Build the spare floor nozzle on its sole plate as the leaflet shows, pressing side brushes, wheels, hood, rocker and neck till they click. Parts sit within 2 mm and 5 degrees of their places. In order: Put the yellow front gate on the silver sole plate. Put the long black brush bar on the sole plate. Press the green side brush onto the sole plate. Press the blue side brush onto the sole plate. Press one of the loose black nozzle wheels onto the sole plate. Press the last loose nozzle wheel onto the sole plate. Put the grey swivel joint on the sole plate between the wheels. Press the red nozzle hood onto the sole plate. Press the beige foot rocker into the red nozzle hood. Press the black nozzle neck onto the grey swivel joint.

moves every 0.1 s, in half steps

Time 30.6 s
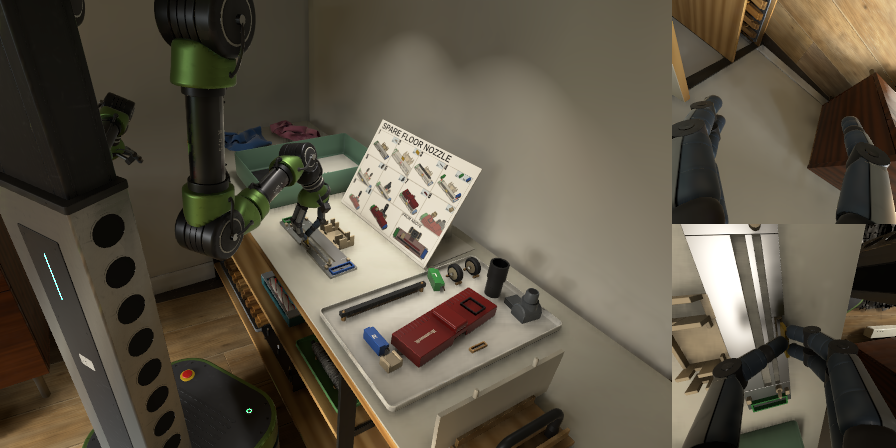C532 R479673516482598488417478449000t500496642i512510646m488510646e437619435 L329658575487588546447533422126t500575645i512426647m488426647e350616478

hold
R500502500500502500500
R502506502
R502510502
R500512500
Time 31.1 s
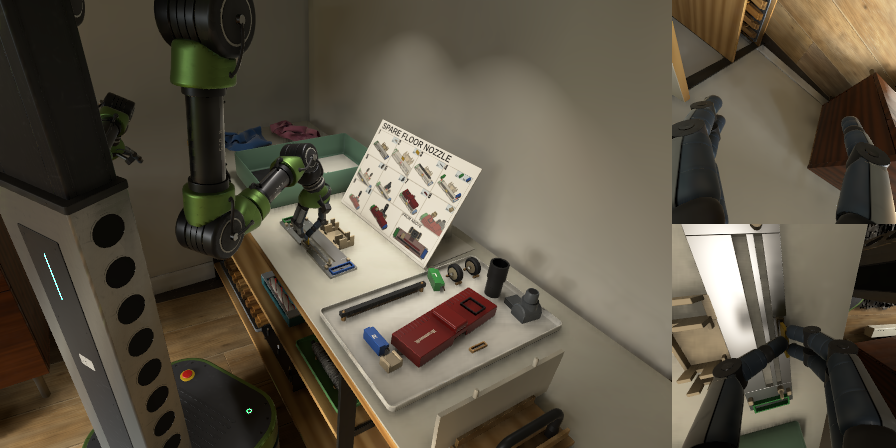C532 R480674516481598488417478450000t500496642i512510646m488510646e437619436 L329658575487588546447533422126t500575645i512426647m488426647e350616478

R500518498
R498524498
R498520498
hold
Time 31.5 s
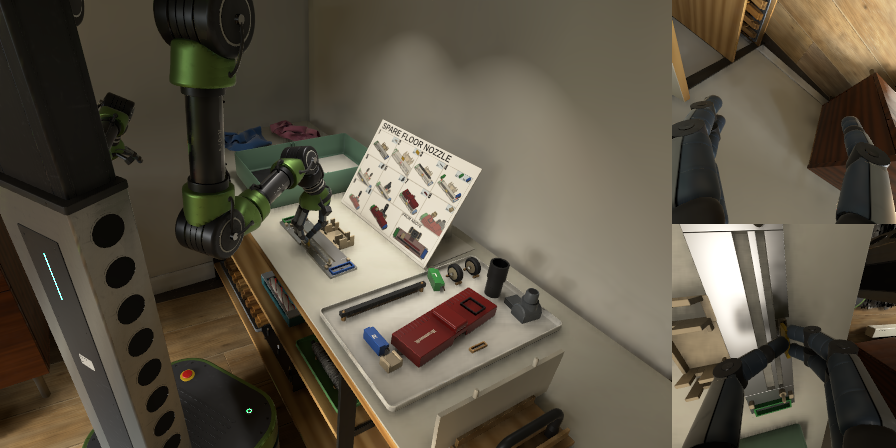C532 R480676516481598489416478449000t500497642i512511646m488510646e437619436 L329658575487588546447533422126t500575645i512426647m488426647e350616478

R498518498
hold
R498518498498500500500
hold
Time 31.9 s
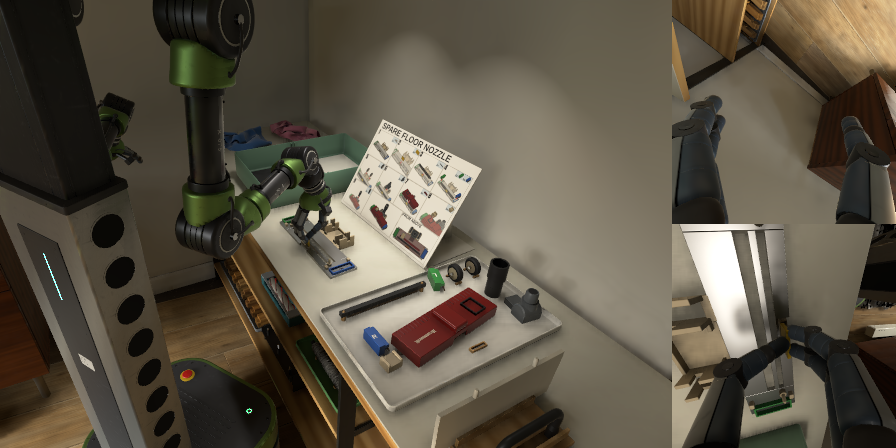C532 R480676516481598489417478449000t500497641i512511647m488511646e437619437 L329658575487588546447533422126t500575645i512426647m488426647e350616478

hold
R496510499
R496504499
R496496499
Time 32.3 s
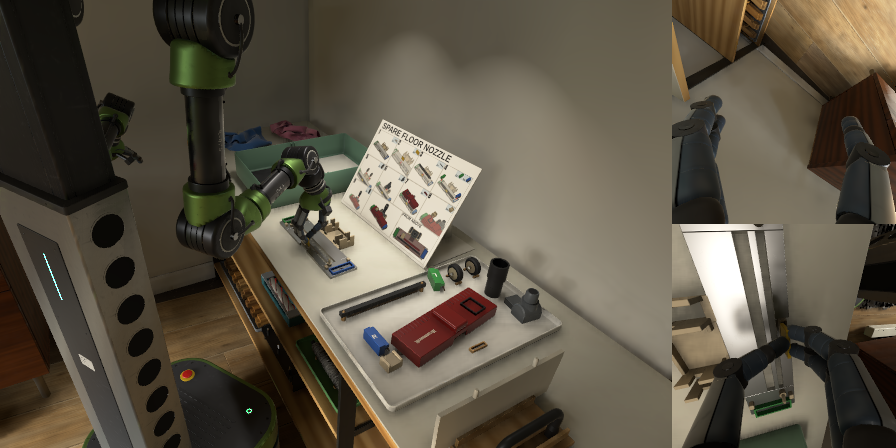C532 R480676516481597488417477450000t500497641i512511647m488511646e437619437 L329658575487588546447533422126t500575645i512426647m488426647e350616478

R498490498
R498488498
R496486499
R496488499
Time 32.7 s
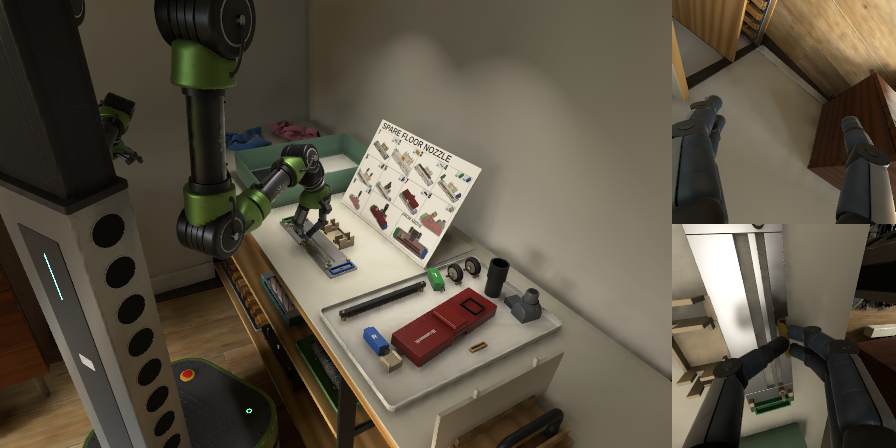C532 R480674516481597488417477450000t500497642i512511647m488511647e437619437 L329658575487588546447533422126t500575645i512426647m488426647e350616478

hold
hold
hold
R496502503497500506500
